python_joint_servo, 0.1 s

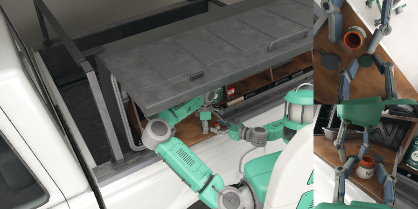R joints 75 12 97 119 -1 64 76, 479 140 16, 74 67 -9, 67 -74 0, 52. L joints 123 35 71 101 -64 -86 135, 484 193 12, 0 0 -100, -96 28 0, 38. Torso joints 439. Base. Camera -637 643 1128, 77 -15 -62, -27 -96 -9
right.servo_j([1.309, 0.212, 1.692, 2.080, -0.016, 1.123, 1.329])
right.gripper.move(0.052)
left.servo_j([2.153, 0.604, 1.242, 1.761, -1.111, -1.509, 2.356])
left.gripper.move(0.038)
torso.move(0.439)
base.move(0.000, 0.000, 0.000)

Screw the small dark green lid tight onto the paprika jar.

right.servo_j([1.308, 0.212, 1.692, 2.080, -0.017, 1.122, 1.329])
right.gripper.move(0.021)
left.servo_j([2.151, 0.602, 1.241, 1.758, -1.110, -1.508, 2.354])
left.gripper.move(0.006)
